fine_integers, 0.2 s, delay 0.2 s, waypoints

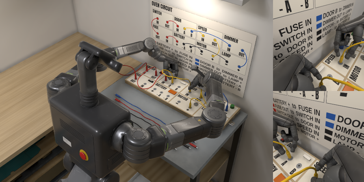R 661 -33 69, -20 53 -82, 94 35 0, 6, tips 15 32 125, 15 61 126, 7 44 63, -10 43 56, -22 42 51. L 661 90 68, -33 -47 -82, -85 53 3, 5, tips 15 -32 124, 15 -62 125, 7 -43 74, -10 -41 64, -22 -40 58. Base. Camera -477 -747 1186, 54 53 -65, 67 -74 -5
66134,-3272,6883,-14919,-21385,-4619,604,1451,3183,12498,1528,6131,12607,695,4444,6347,-986,4274,5630,-2238,4178,5071,66127,8991,6812,12587,-22404,3553,534,1505,-3207,12413,1535,-6163,12537,653,-4317,7395,-974,-4111,6407,-2202,-3983,5779,0,0,0

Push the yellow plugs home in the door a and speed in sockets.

66219,-3324,6917,-14907,-21333,-4708,489,1470,3222,12497,1533,6101,12504,598,4335,6885,-981,4069,6220,-2123,3959,5716,66127,8991,6812,12581,-22415,3608,393,1502,-3310,12413,1540,-6084,12544,621,-4317,7348,-973,-4109,6472,-2129,-3856,5962,-37,-27,-2
